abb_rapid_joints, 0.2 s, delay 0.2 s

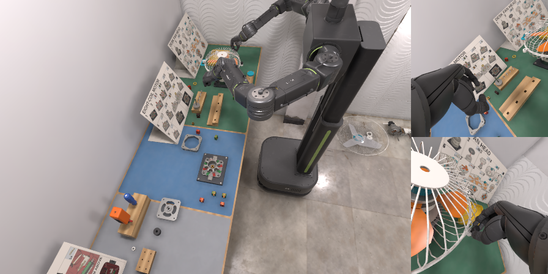R joints 55 68 -80 113 27 -75 93, 495 -351 188, 3 -5 -100, 82 -57 6, 8, tips 12 27 104, 20 48 105, 5 48 105, -8 35 47, -18 35 43. L joints 93 50 -101 111 61 -53 61, 543 126 310, -3 -14 -99, -97 25 0, 12, tips 14 -22 90, 15 -56 92, 5 -37 62, -8 -34 55, -18 -34 49. Torso joints 862. Base. Camera 303 985 1127, 20 -54 -82, -97 -22 -9
T_ROB_R: MoveAbsJ [55.3,67.7,-79.7,113.5,27.0,-74.6,93.0], vmax, fine, tool0;
T_ROB_R: g_MoveTo 7.8;
T_ROB_R: Set_thumb [12.0,27.4,104.1];
T_ROB_R: Set_index [20.2,47.6,105.2];
T_ROB_R: Set_middle [5.3,48.0,104.9];
T_ROB_R: Set_ring [-8.2,35.5,47.1];
T_ROB_R: Set_little [-18.2,35.2,42.7];
T_ROB_L: MoveAbsJ [93.0,49.6,-100.6,111.1,61.3,-52.7,60.9], vmax, fine, tool0;
T_ROB_L: g_MoveTo 11.7;
T_ROB_L: Set_thumb [14.1,-22.1,90.3];
T_ROB_L: Set_index [14.6,-56.0,91.6];
T_ROB_L: Set_middle [5.5,-36.7,61.9];
T_ROB_L: Set_ring [-8.5,-33.7,55.4];
T_ROB_L: Set_little [-18.4,-33.7,49.1];
Set_torso [861.5];
Set_base [0.0,0.0,0.0];

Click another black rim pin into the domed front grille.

T_ROB_R: MoveAbsJ [54.8,67.3,-79.9,112.7,26.7,-74.0,93.2], vmax, fine, tool0;
T_ROB_R: g_MoveTo 0.5;
T_ROB_R: Set_thumb [13.6,42.0,99.2];
T_ROB_R: Set_index [18.9,40.2,102.6];
T_ROB_R: Set_middle [4.9,41.1,101.4];
T_ROB_R: Set_ring [-8.3,34.7,47.6];
T_ROB_R: Set_little [-18.0,35.2,42.6];
T_ROB_L: MoveAbsJ [93.0,49.6,-100.6,110.9,61.4,-52.7,60.9], vmax, fine, tool0;
T_ROB_L: g_MoveTo 11.4;
T_ROB_L: Set_thumb [14.0,-22.2,90.3];
T_ROB_L: Set_index [14.8,-56.2,91.4];
T_ROB_L: Set_middle [5.5,-36.8,62.0];
T_ROB_L: Set_ring [-8.5,-33.8,55.6];
T_ROB_L: Set_little [-18.1,-33.9,48.6];
Set_base [0.0,-0.1,0.0];
